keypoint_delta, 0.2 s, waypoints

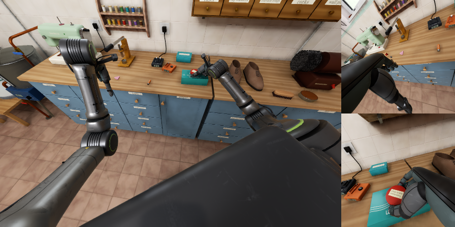R 177 473 735, -56 71 42, 59 -2 81, 43, tips 19 16 148, 18 98 149, 7 53 74, -12 51 66, -26 50 61. L -322 390 489, 0 100 0, 43 0 -90, 114, tips 18 13 147, 25 -124 148, 5 -124 149, -15 -125 145, -33 -123 122. Camera 545, 0 79 61, 100 0 0

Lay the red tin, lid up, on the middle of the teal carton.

R499500499503499504498500497t500499500i500501500m500500500r500500500l500500500 L500500500
